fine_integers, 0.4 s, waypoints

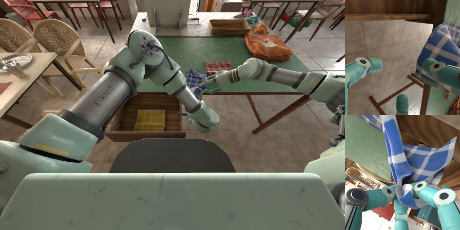R 557 -163 935, 24 73 -64, -97 23 -11, 1, tips 0 -9 143, 8 4 143, -8 2 143. L 453 -128 856, 66 -4 -75, 65 52 55, 61, tips 0 38 147, 33 -19 147, -33 -19 147. Base. Head 0 58. Camera 95 -3 1390, 53 0 -85, 0 -100 0
55734,-16291,93476,-14956,17912,5804,87,0,-854,14287,808,389,14344,-754,201,14275,45280,-12817,85562,12263,21289,4154,6084,0,3811,14691,3332,-1946,14698,-3333,-1939,14682,0,0,0,-6,10124

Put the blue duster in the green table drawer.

55804,-16380,93448,-15016,17928,5761,2551,0,1251,12810,-2124,-1218,11713,2136,-1252,11739,46279,-15317,85062,11021,22229,5081,6923,0,4203,14691,3696,-2155,14698,-3629,-2141,14682,14,-34,0,-33,10099
